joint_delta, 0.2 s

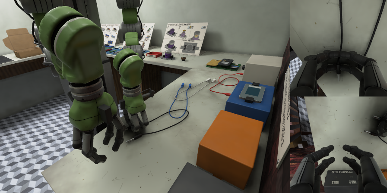R joints 17 -31 91 54 117 152 9, 436 -309 960, 0 0 -100, 0 100 0, 21, tips 18 -19 147, 18 19 147, -18 19 147, -18 -19 147. L joints -49 -10 53 63 50 -134 -102, 354 -115 850, 0 0 -100, 93 -36 0, 0, tips 18 9 130, 18 -4 131, -18 -11 130, -18 11 129. Torso joints 731. Base. Camera 695 -443 1244, -57 66 -48, 78 63 -7

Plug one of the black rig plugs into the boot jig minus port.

R500499501500500500500499t500500500i500500500m500500500r500500500 L511481535500522470531500t500482487i500525477m500525481r500476482 B500500500
